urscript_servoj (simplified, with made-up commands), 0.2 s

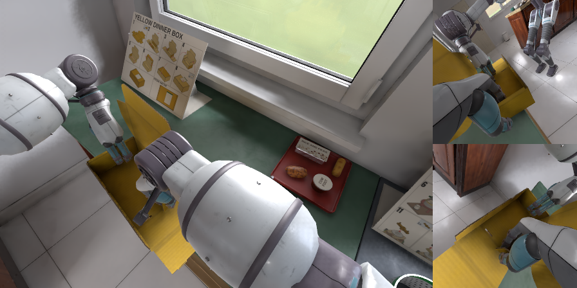R joints 112 4 -92 76 76 -65 -12, 736 242 801, 12 -33 -94, 13 94 -31, 16, tips 27 55 150, 32 74 152, 10 109 150. L joints 95 44 -49 49 97 -106 -108, 795 480 812, 0 0 -100, 35 94 0, 28, tips 21 -34 153, 30 -83 154, 6 -82 154. Torso joints 370. Base. Camera 551 49 1347, 61 23 -76, 42 -91 6
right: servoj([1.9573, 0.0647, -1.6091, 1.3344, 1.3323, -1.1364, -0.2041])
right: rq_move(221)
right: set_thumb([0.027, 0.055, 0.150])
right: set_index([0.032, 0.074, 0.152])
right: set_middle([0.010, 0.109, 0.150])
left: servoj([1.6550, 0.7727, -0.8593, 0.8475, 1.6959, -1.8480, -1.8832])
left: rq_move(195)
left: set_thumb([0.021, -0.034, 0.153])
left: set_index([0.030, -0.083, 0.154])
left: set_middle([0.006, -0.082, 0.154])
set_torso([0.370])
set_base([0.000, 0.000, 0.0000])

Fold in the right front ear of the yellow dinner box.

right: servoj([1.9562, 0.0455, -1.6144, 1.3004, 1.3547, -1.1641, -0.2338])
right: rq_move(225)
right: set_thumb([0.026, 0.055, 0.150])
right: set_middle([0.010, 0.110, 0.150])
left: servoj([1.6507, 0.7776, -0.8571, 0.8692, 1.6895, -1.8297, -1.8554])
left: rq_move(161)
left: set_thumb([0.021, -0.025, 0.153])
left: set_index([0.030, -0.091, 0.154])
left: set_middle([0.006, -0.092, 0.154])
set_base([0.000, 0.000, 0.0005])
